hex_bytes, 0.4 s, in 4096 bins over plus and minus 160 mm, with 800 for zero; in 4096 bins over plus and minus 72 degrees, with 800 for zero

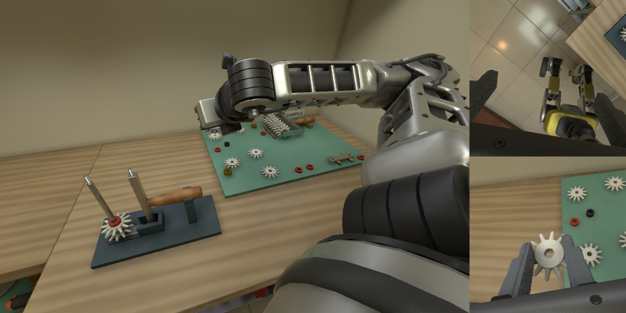R -52 209 421, -36 62 70, 89 0 46, 32. L -396 -29 -27, 0 100 0, 70 0 72, 110. Base. Head -46 37. Camera 1271, 0 60 80, 100 0 0

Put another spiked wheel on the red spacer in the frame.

86B29B6BD82C80A7E2C53800800800800800800000800800800800800
